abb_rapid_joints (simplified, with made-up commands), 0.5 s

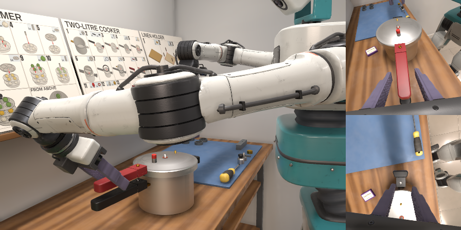R joints 102 40 -93 115 100 -90 16, 394 -139 196, 0 1 -100, -85 52 0, 42. L joints 82 39 -88 61 -49 85 -94, 519 161 142, -25 -66 -71, -94 35 0, 60. Torso joints 373. Base. Camera 194 789 412, 26 -95 -16, -97 -26 -3
T_ROB_R: MoveAbsJ [101.9,40.0,-92.8,115.0,100.2,-90.2,16.1], v10, fine, tool0;
T_ROB_R: g_MoveTo 42.4;
T_ROB_L: MoveAbsJ [81.5,39.4,-88.4,60.9,-48.8,84.8,-93.9], v10, fine, tool0;
T_ROB_L: g_MoveTo 59.9;
Set_torso [372.6];
Set_base [0.0,0.0,0.0];

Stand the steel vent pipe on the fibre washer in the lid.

T_ROB_R: MoveAbsJ [99.0,69.0,-95.7,132.0,94.5,-90.0,-8.7], v300, fine, tool0;
T_ROB_L: MoveAbsJ [81.6,39.4,-88.3,61.0,-48.8,84.8,-93.8], v10, fine, tool0;
T_ROB_L: g_MoveTo 0.0;
